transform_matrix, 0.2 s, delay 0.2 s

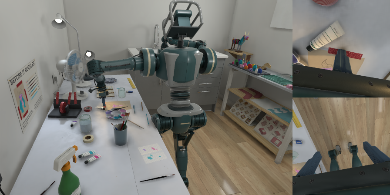R 478 -53 266, 0 0 -100, 0 -100 0, 110. L 238 494 13, -1 -7 -100, 100 -4 -1, 0. Base. Camera -1113 500 685, 88 -22 -42, -23 -97 3
right matrix: 1.000 0.000 0.001 0.478 0.000 -1.000 0.001 -0.053 0.001 -0.001 -1.000 0.266; gripper: 0.110
left matrix: 0.038 0.999 -0.008 0.238 0.997 -0.038 -0.074 0.494 -0.074 -0.005 -0.997 0.013; gripper: 0.000
base: 0.000 0.000 0.000

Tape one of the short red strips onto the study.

right matrix: 1.000 -0.001 0.000 0.478 -0.001 -1.000 0.000 -0.052 0.000 0.000 -1.000 0.266
left matrix: 0.038 0.999 -0.005 0.250 0.999 -0.038 0.021 0.493 0.020 -0.006 -1.000 0.015
